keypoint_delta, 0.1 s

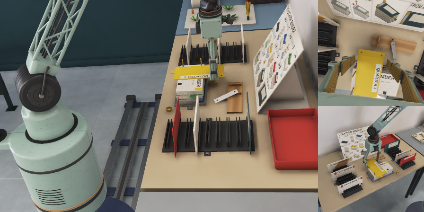R 118 856 1507, 0 100 0, -11 0 -99, 125. Camera 942, -8 56 83, 99 13 0

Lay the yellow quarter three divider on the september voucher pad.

R500500500496501467503500533
